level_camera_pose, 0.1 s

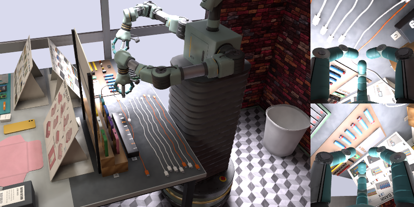R -197 898 1745, -28 93 -24, -71 -37 -60, 30, tips 0 -23 146, 19 11 146, -20 11 146. L -149 1031 1498, 0 100 1, 3 1 -100, 18, tips 0 17 132, 14 -9 133, -15 -9 132. Base. Camera 1116, 2 59 81, 100 -3 0
R451725686472593476429463440030t500500500i500500500m500500500 L463758624500600501503501400018t500500500i500500500m500500500 B500500500

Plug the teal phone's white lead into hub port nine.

R451724686472593476429463440029 L463766624500600500502500400018t500499499
